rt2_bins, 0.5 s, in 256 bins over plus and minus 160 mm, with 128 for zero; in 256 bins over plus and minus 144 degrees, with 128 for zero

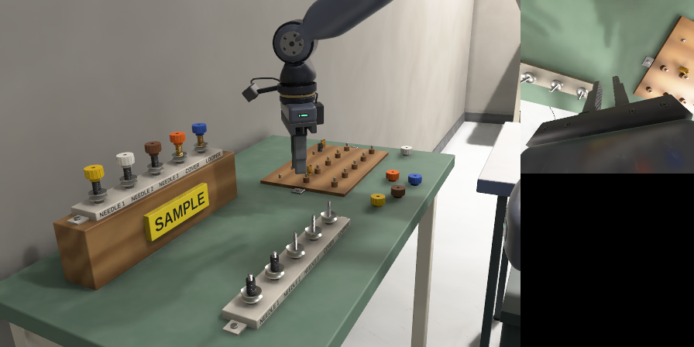R 528 142 99, 0 1 -100, 60 -80 0, 22. Base. Camera 123 930 410, 50 -80 -35, -86 -51 -5

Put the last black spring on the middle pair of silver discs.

0 157 39 120 128 128 134 203 128 128 128
